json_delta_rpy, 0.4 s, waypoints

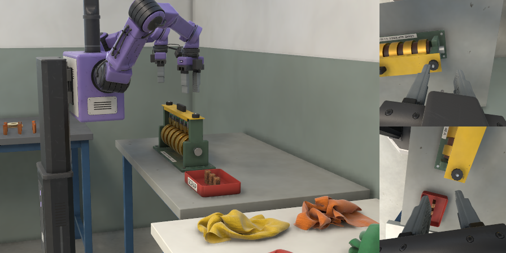R 374 -207 1137, 0 0 -100, 93 37 0, 44. L 405 233 1137, 0 0 -100, 35 94 0, 44. Base. Camera -384 -2103 1356, 36 92 -17, 93 -37 0

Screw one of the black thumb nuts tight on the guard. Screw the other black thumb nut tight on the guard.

{"done": true}
